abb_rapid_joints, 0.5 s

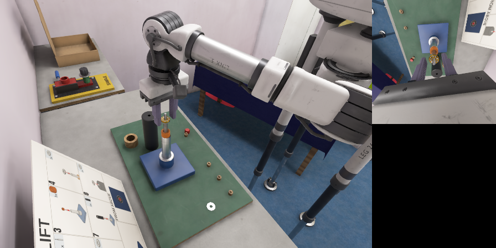R joints -27 114 81 89 66 98 20, 723 -193 233, 0 -1 -100, 100 8 0, 38. Torso joints 581. Base. Camera 939 193 606, -44 -60 -67, -83 56 4
MoveAbsJ [-27.2,113.8,81.4,89.3,66.0,97.6,19.5], vmax, fine, tool0;
g_MoveTo 38.0;
Set_torso [580.9];
Set_base [0.0,0.0,0.0];

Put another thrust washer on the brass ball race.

MoveAbsJ [-26.1,115.8,80.0,86.4,64.3,100.0,20.2], vmax, fine, tool0;
g_MoveTo 38.2;
Set_base [0.1,0.0,0.0];
